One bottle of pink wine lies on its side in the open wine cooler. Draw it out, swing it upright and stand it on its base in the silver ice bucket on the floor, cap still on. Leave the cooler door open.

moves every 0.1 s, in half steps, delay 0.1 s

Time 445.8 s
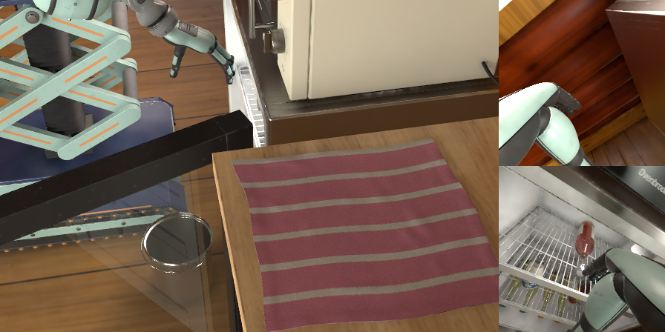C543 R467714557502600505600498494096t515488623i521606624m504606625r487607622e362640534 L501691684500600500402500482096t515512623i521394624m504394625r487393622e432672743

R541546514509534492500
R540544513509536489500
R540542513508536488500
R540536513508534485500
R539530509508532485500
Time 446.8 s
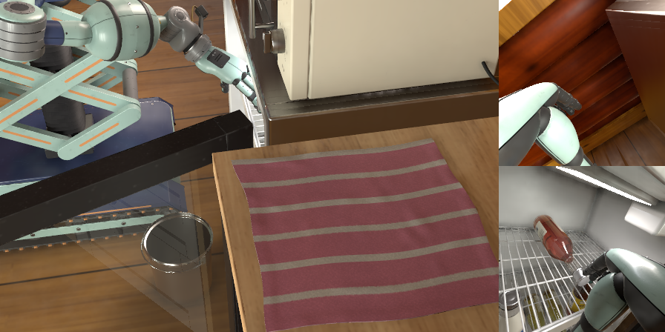C543 R490732563532594513576483438096t515488623i521606624m504606625r487607622e384669527 L501691684499600500402500483096t515512623i521394624m504394625r487393622e432672743

R516512491512526477500
R512510487513526478500
R507508481514526477500
R505506475514526477500
R501504470514526477500
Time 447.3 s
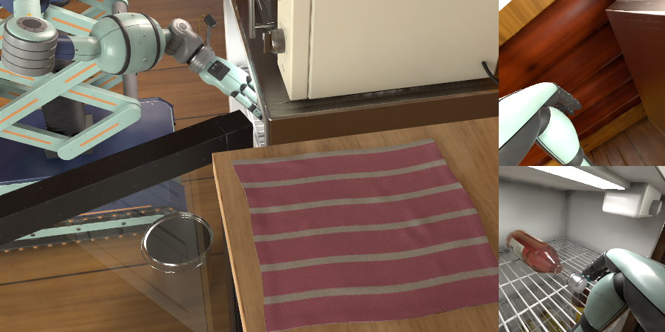C543 R495735560553584514555478420096t515488623i521606624m504606625r487607622e388677527 L501691684499600500402499483096t515512623i521394624m504394625r487393622e432672743

R498502467516524478500
R495504467514520480500
R495502473513516484500
R495502478510514487500
R494502484506510492500
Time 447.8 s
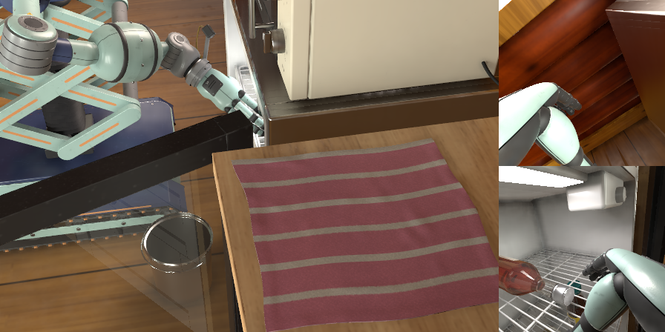C543 R496736552569571513536482408096t515488623i521606624m504606625r487607622e387676527 L501691684499600500402499483096t515512623i521394624m504394625r487393622e432672743

R495500491503504495500
hold
hold
hold
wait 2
R496498498
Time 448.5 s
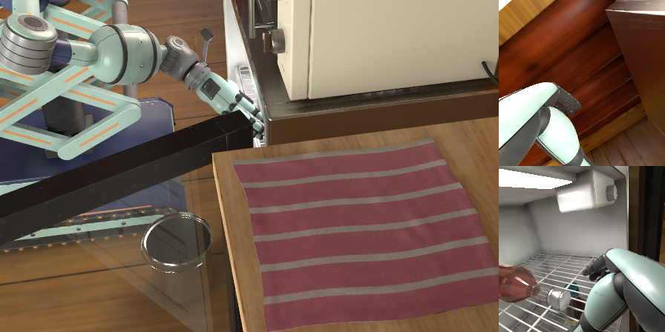C543 R495736551571569512533483407096t515488623i521606624m504606625r487607622e387676527 L501691684499600500402499483096t515512623i521394624m504394625r487393622e432672743

R495496497
hold
hold
hold
R508500501500502500500
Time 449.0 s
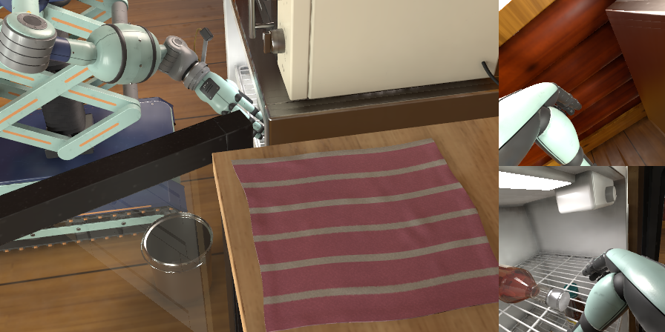C543 R495735550571569512533483407096t515488623i521606624m504606625r487607622e387675527 L501691684499600500402499483096t515512623i521394624m504394625r487393622e432672743

R523500502500504500500
R541502504501506502500
R558502506500506503500
R572504507498504501500
R579508509497504503500
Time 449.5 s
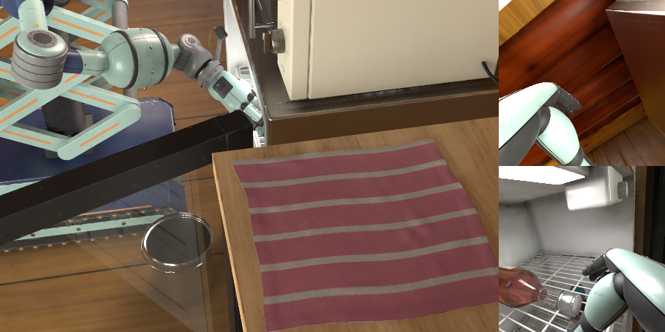C543 R503736551571570510530483406096t515488623i521606624m504606625r487607622e391687528 L501691684499600500402500483096t515512623i521394624m504394625r487393622e432672743

R577510510497504503500
R576508511498504501500
R570508511
R564508510500504497500
R559508510
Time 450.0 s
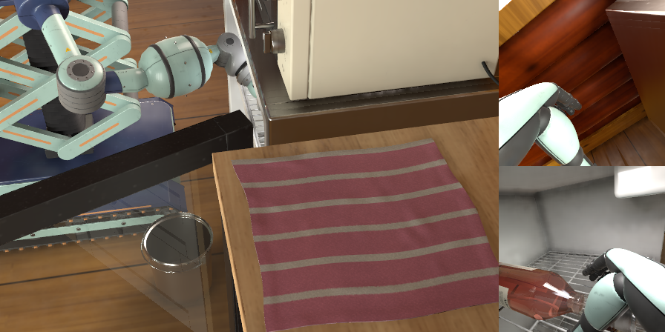C543 R524739554569572507527483405096t515488623i521606624m504606625r487607622e406708539 L501691684500600500402500483096t515512623i521394624m504394625r487393622e432672743

R556506510500502494500e560530554
R551506507500502494500
R544506505500502494500
R534506505
R524502503500500497500
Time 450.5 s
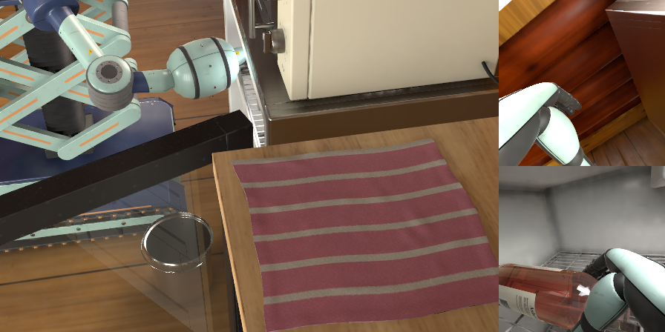C543 R538741556571570506525483405096t515488623i521606624m504606625r487607622e417714550 L501691684499600500402500482096t515512623i521394624m504394625r487393622e432672743

R517502501500500497500
R510500499
R503500500
hold
hold
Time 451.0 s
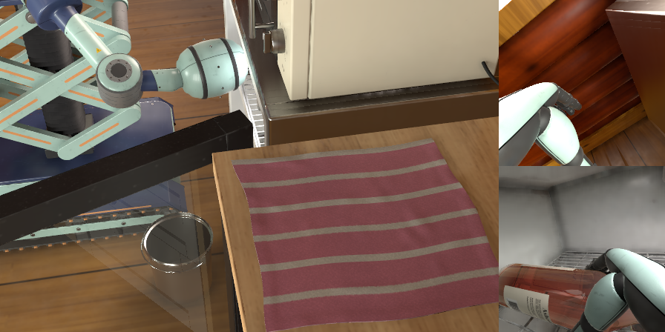C543 R543742557572569506524483405096t515487623i521606624m504606625r487607622e421716553 L501691684499600500402500483096t515512623i521394624m504394625r487393622e432672743

Ri500497501m500497500r500497500
Ri500495501m500495500r500495500
Rm500495500r500495500
Ri500495500m500495500r500495500
Ri500495500m500495500r500495500
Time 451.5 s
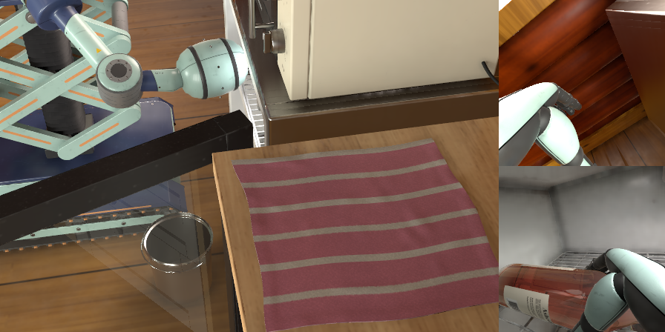C543 R543742557572569506524483405096t515487623i521600625m504601625r488601622e421716553 L501691684499600500402499483096t515512623i521394624m504394625r487393622e432672743

Ri500495500m500495500r500495500
Ri500495500m500495500r500495500
Ri500495500m500495500r500495500
Ri500495500m500495500r500495500
Ri500495500m500495500r500495500
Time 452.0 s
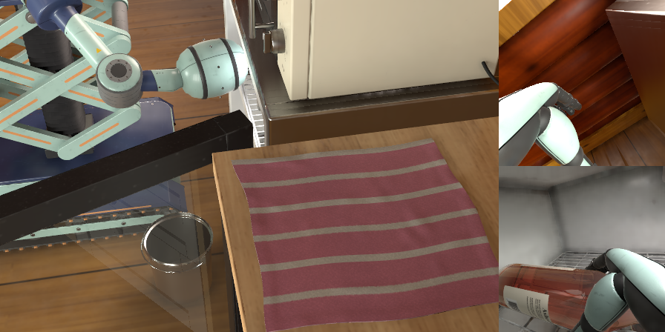C543 R543742557572569506524483405090t515487623i521592625m504593625r488593622e421716553 L501691684499600500402499483096t515512623i521394624m504394625r487393622e432672743

Ri500495500m500495500r500495500
Ri500495500m500495500r500495500
Ri500495500m500495500r500495500
Ri500499500m500495500r500495500
Rm500495500r500495500
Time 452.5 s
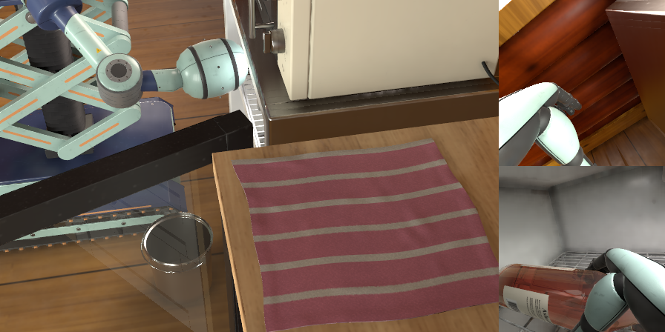C543 R543742557572569506524483405084t515487623i521586625m504586625r488585622e421716553 L501691684499600500402499483096t515512623i521394624m504394625r487393622e432672743

Ri500501500m500495500r500495500
Rm500495500r500495500
Rm500495500r500495500
Rm500495500r500495500
Rt500513503i500495500m500498499r500499500
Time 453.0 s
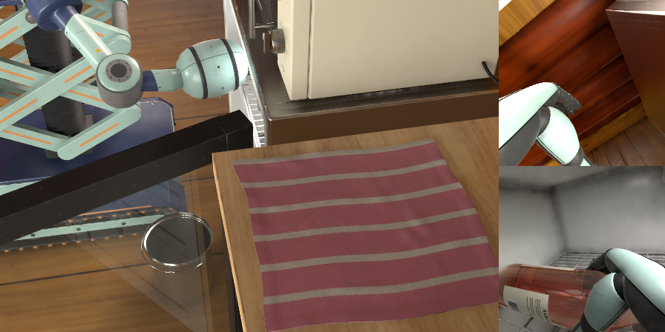C543 R543742557572569506524483405081t515487623i521587625m504579625r488578622e421716553 L501691684499600500402499483096t515512623i521394624m504394625r487393622e432672743

Rt500532504i500486499m500494498
Rt501548502i500476498m500489497
Rt501546499i499472496m500485496
R497498500i499470495m501483495
Rt501536497
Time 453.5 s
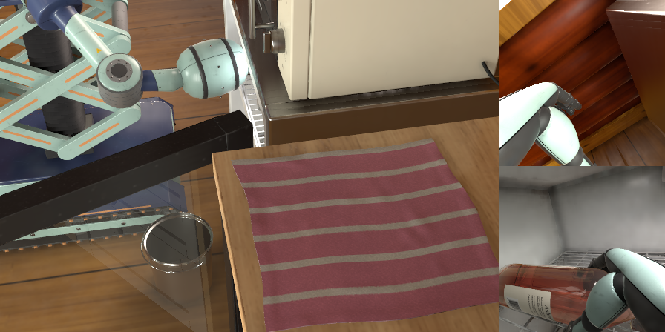C543 R543742557572569506524483405062t515507626i521588625m504581626r488577622e421716553 L501691684499600500402499483096t515512623i521394624m504394625r487393622e432672743

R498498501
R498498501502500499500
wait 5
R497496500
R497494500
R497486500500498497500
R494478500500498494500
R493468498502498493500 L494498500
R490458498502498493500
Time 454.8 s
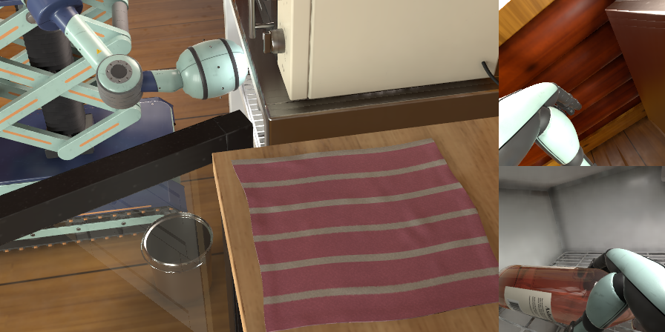C543 R543742557574567506524483404062t513508626i520588625m503581626r488577622e420716553 L501691684499600500402499483096t515512623i521394624m504394625r487393622e432672743

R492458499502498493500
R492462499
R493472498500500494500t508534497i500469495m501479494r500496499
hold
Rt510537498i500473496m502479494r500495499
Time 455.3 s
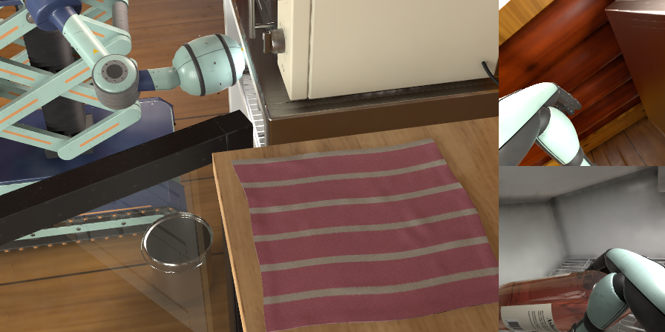C543 R542735557576565508524483405063t509505626i520584625m503581626r488578622e419714551 L501691684499600500402499483096t515512623i521394624m504394625r487393622e432672743

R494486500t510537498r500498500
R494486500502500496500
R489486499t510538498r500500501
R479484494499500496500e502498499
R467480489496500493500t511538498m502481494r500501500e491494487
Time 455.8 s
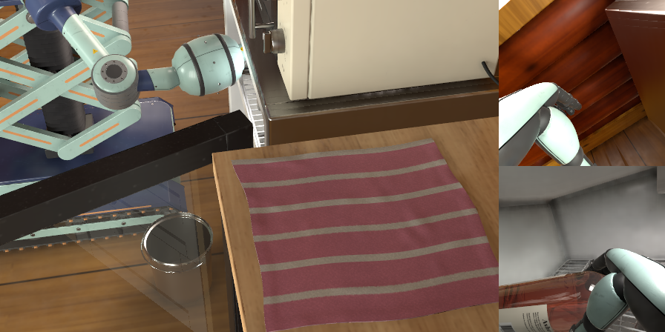C543 R542735557576564508524483405063t511503626i521583626m502580626r487577622e418714550 L501691684499600500402499483096t515512623i521394624m504394625r487393622e432672743

R452478484493500492500r500502500e478492477
R435476480492498494500t511537498i498475496m502482495r500500499e463486466
R421470476488498495500r500496499e449474457
R407468472485498495500r501494499e443460452
R397470470485498497500m502482494r500498500e436446450
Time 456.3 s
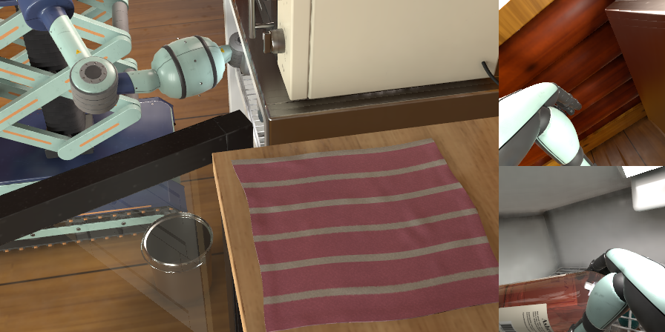C543 R530732552578563503524474406063t512503626i520583626m502580626r487577621e408709540 L501691684499600500402499483096t515512623i521394624m504394625r487393622e432672743

R392470469486498499500t511538497r500502500e438424453
R389470469484498503500r500503500e441404459
R388468468484498506500t511538498r500501500
R391468465484498509500m503483495r501495499
R392466464484500512500
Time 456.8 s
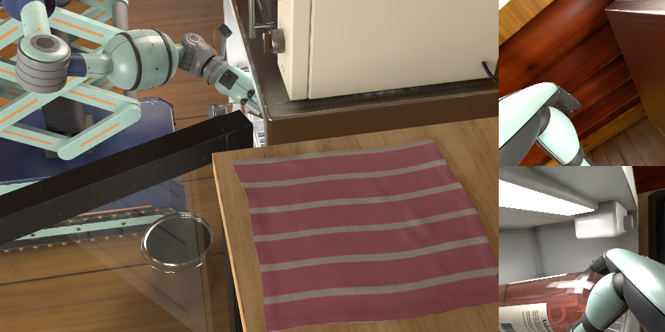C543 R504726545577564496528461412063t513503626i520583626m502579626r487578621e390683527 L501691684499600500402499483096t515512623i521394624m504394625r487393622e432672743

R394464462483500514500r500498500
R395464461482498516500r500502501
R398470461482498518500
R405482463480498520500t509538498i499476496r500500499
R414496468478498524500
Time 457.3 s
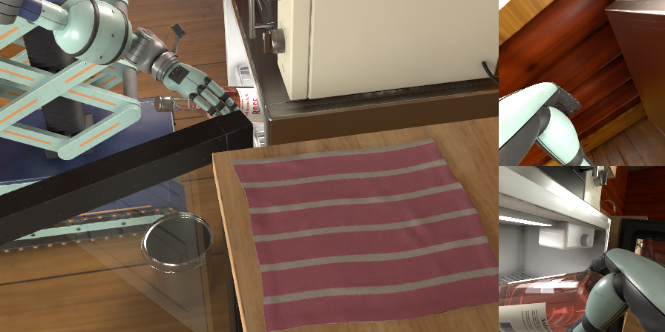C543 R478721536567573487536452420063t514502626i520583626m503579626r488577622e376648531 L501691684499600500402499483096t515512623i521394624m504394625r487393622e432672743

R426516479478496527500r500497500
R437536488479494528500
R449556499479494528500
R461572510482494528500i499475496r500504500e552544487
R469582522482492528500
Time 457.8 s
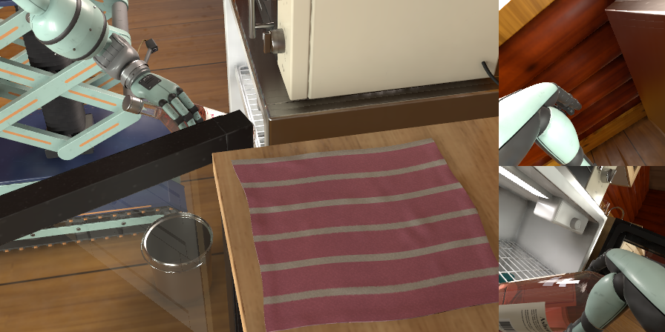C543 R460730531548583474552448432063t516502626i520583626m503579626r488575622e375640535 L501691684499600500402499483096t515512623i521394624m504394625r487393622e432672743

R472588529484490527500t506537498i499476496r500502500
R475590535485490526500r500494499
R477592541487490527500
R477590544485490526500t504537498r500497500
R477590546485490526500t504538498i499475496r500505501
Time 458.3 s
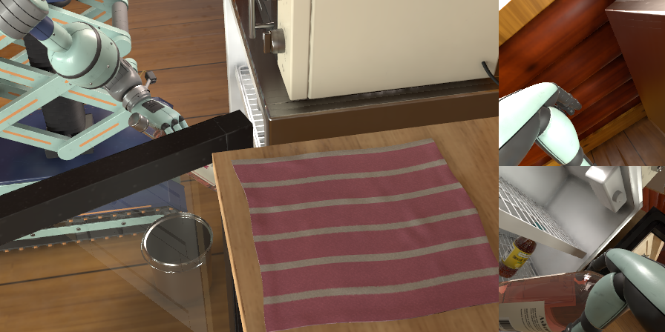C543 R453755538528589463570455445063t517502626i521583626m503578626r488574621e385660529 L501691684499600500402499483096t515512623i521394624m504394625r487393622e432672743

R475590548485490526500
R475590548485490526500t502537498r500503500
R474588549487490525500r500495499
R473588552486490523500
R472586553486490523500
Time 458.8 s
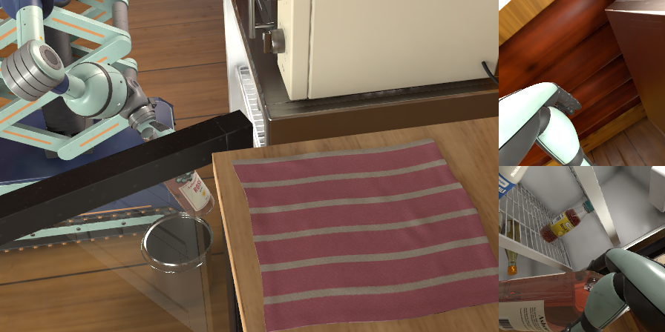C543 R447780549510587451584467457063t518502626i521583626m504578626r488577621e386694528 L501691684499600500402499483096t515512623i521394624m504394625r487393622e432672743

R474578549487490522500t500537498r500504501
R477566544489490520500
R480554538490492516500
R485540529494494511500t499537498r500499500
R489524520495496507500t498537498r500496499
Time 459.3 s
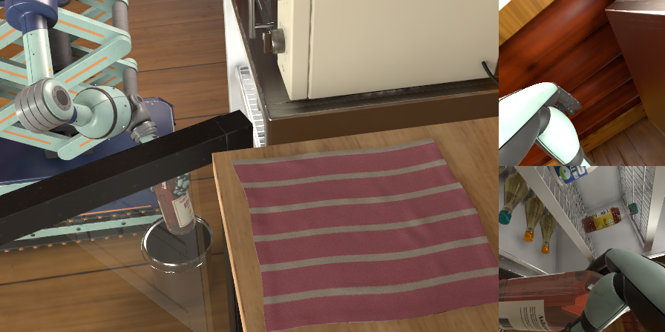C543 R440802560497580440592479468063t518502626i521583626m504578626r487578622e384720536 L501691684499600500402499483096t515512623i521394624m504394625r487393622e432672743

R492510512498498504500
Rr500502500
hold
hold
R500492503500500500500t497536498r500498500
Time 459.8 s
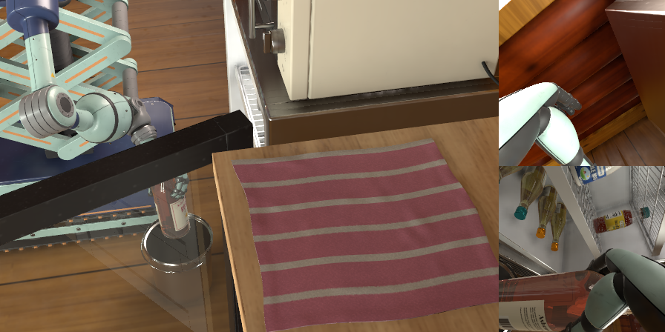C543 R439806563495578438594482470063t517502626i521583626m504578626r487577622e384725539 L501691684499600500402499483096t515512623i521394624m504394625r487393622e432672743

Rr500495499
R500504503501500502500
R501518502500498503500m502484495r500503500
R505540503498494504500t497537498m502483495
R507556505497492505500
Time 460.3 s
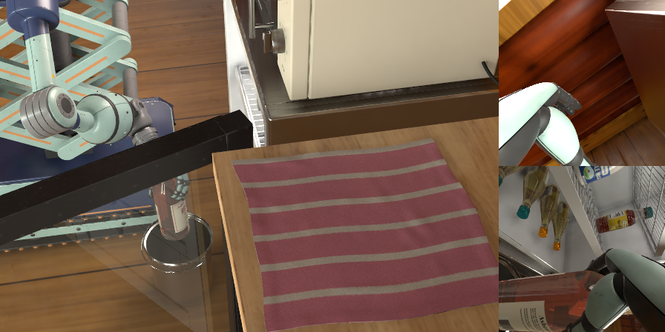C543 R439809563494578438594484471063t517502626i521583626m504579626r487574621e384726540 L501691684499600500402499483096t515512623i521394624m504394625r487393622e432672743

R505574506500492506500m501484495r500497500
R505582506500494506500r500494499e511552546
R505588503500496503500e513554552
R503590503r500503500e513556558
R498586501
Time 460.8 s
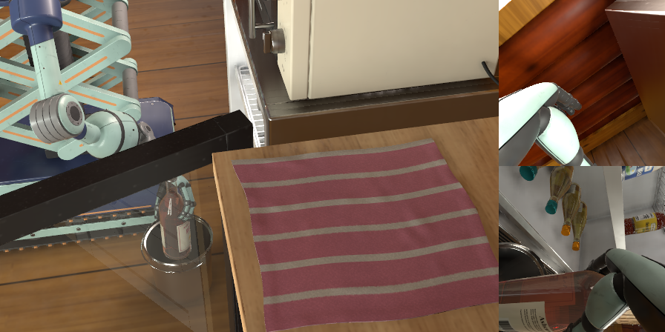C543 R441830563494576435596488476063t516503626i522583626m504579627r487574621e384738550 L501691684499600500402499483096t515512623i521394624m504394625r487393622e432672743

R498580501
R498572501t502542497i499477496m500486495r500498500
R498562501r500495500
R498550501
R500542503t499540496i498474495r500503500
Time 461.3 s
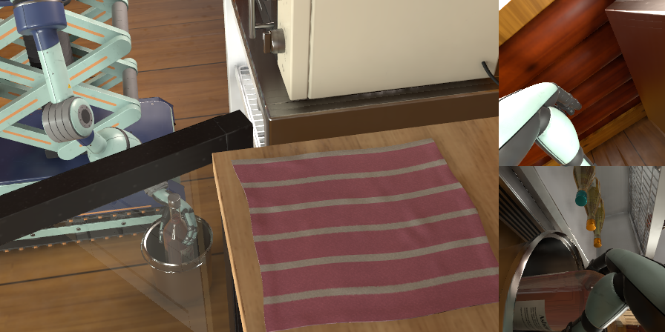C543 R441853563494576435596488477063t518504626i523584626m504580627r487575621e385750565 L501691684499600500402499483096t515512623i521394624m504394625r487393622e432672743

R497534503
R498524501
R500514500t497539496r500497500
R501508502m501484495r500494499
R497508503
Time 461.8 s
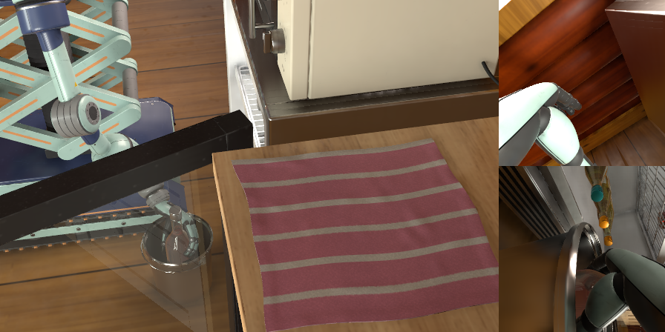C543 R441862563494576435596487477062t516505626i522585625m504581626r487577621e386755574 L501691684499600500402499483096t515512623i521394624m504394625r487393622e432672743

R497510503m501483495r500501500
hold
hold
Rt505539497r501496500
hold
R493514501500500503500t505529499i499480498m501487497
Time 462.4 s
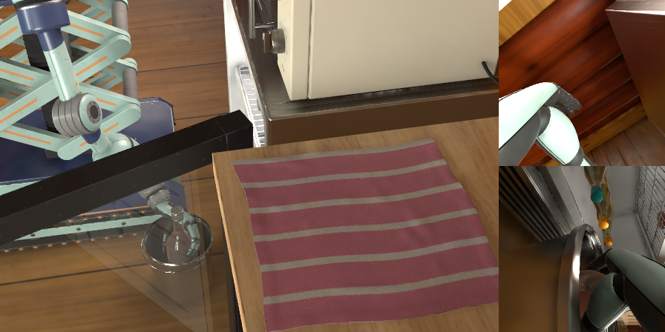C543 R442863563495576435596486477062t512505626i522584625m503581626r487577621e387756576 L501691684500600500402500483096t515512623i521394624m504394625r487393622e432672743

Rt501510501i500493500m501496499r500499500
Rt501500500i500501500m500501500r500501500
R493510501t501500500r500502500
Ri500501500m500501500r500502500
Rt501501501i500501500m500501500r500502500
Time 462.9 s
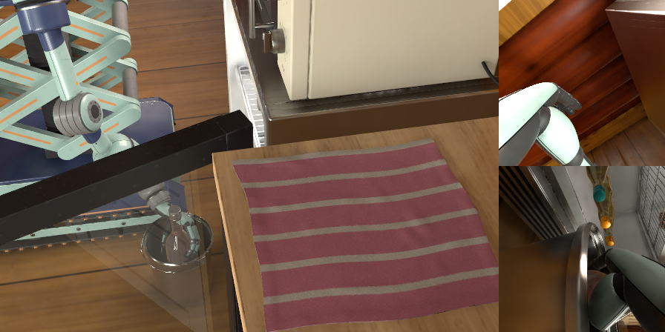C543 R441864563495576435596487477067t511502625i521586625m503582626r487577622e387757577 L501691684499600500402499483096t515512623i521394624m504394625r487393622e432672743

Rt501499501i500503500m500503500r500504500
Rt502493499i500509500m501509499r500509500
Rt504490498i500512500m501515499r500514500
Rt505489497i500512500m501515499r500515500
Ri500505500r500513500
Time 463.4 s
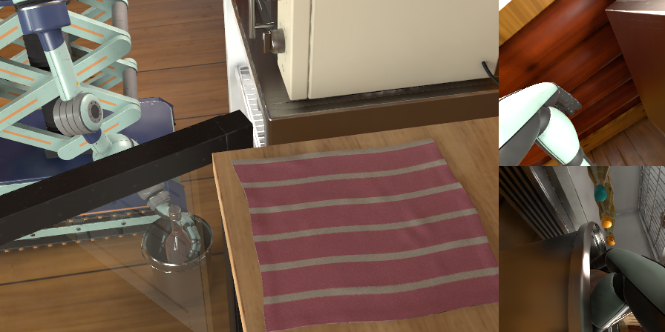C543 R441864563494576435596487477084t513494625i521596625m503592626r487587622e387757577 L501691684499600500402499483096t515512623i521394624m504394625r487393622e432672743

Rt501497499r500509500 L497498500
hold
hold
R498496501t500501500
R498494501t500502501
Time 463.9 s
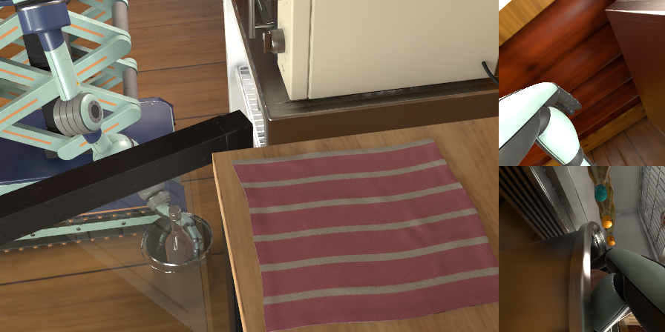C543 R441864563494576435596487477096t515488623i521600625m504601625r487601622e387757577 L501691684499600500402499483096t515512623i521394624m504394625r487393622e432672743

hold
R498494501t500502501
R498494501t500503501
R498494501t500503501
R498494501
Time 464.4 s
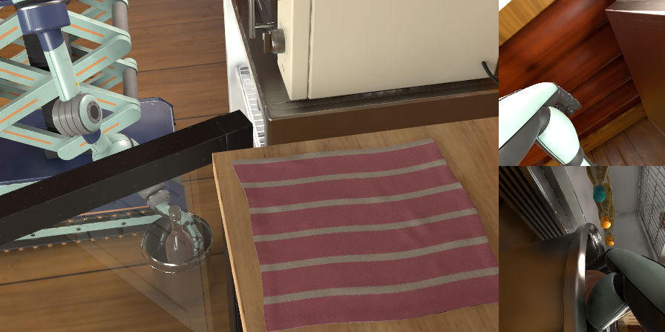C543 R441863564494576435596487477095t515491624i521600625m504601625r487601622e387756576 L501691684499600500402499483096t515512623i521394624m504394625r487393622e432672743

R500488503t500502500
R500480506
R501470507e506488476
R501462510e505484472
R502450511e501480465
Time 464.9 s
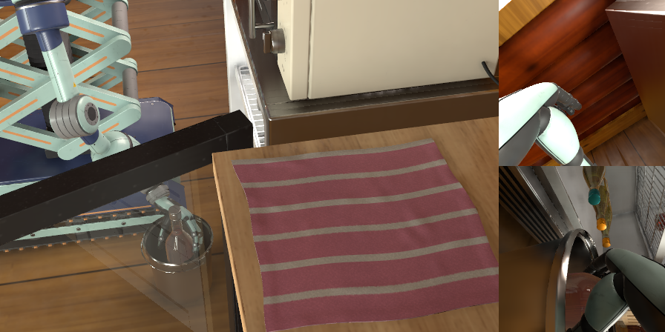C543 R441859565494576435596487477092t515493624i521600625m504601625r487601622e386754572 L501691684499600500402499482096t515512623i521394624m504394625r487393622e432672743

R499440514e499476462
R502428514
R502418517
R502408517
R502404517
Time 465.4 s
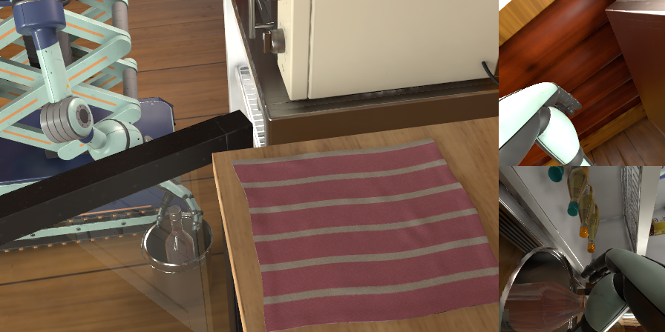C543 R441841569494576435596487477092t515493624i521600625m504601625r487601622e385747560 L501691684499600500402499483096t515512623i521394624m504394625r487393622e432672743

R502402517
R500406518e512466468
R502410517
R503420516
R502440511498500501500
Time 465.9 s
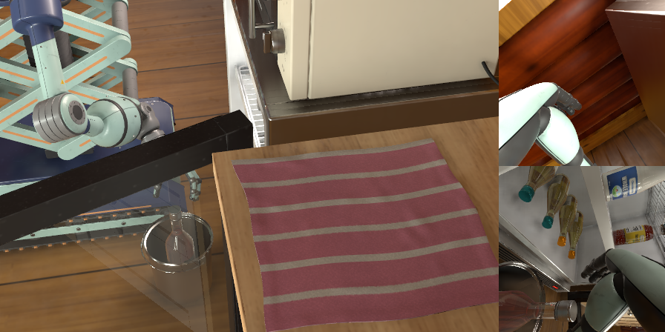C543 R442816573495576435596487477092t515493624i521600625m504601625r487601622e386737549 L501691684499600500402499483096t515512623i521394624m504394625r487393622e432672743

R500460506
R500480503
R498492501500500500500
hold
hold
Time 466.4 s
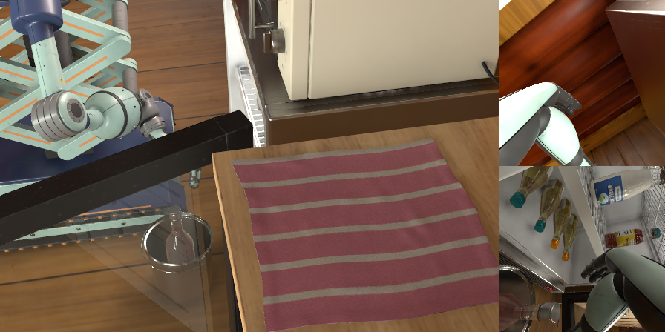C543 R442809575494576435597488477092t515493624i521600625m504601625r487601622e386734546 L501691684499600500402499483096t515512623i521394624m504394625r487393622e432672743

hold
hold
R500500500
R501500502
hold
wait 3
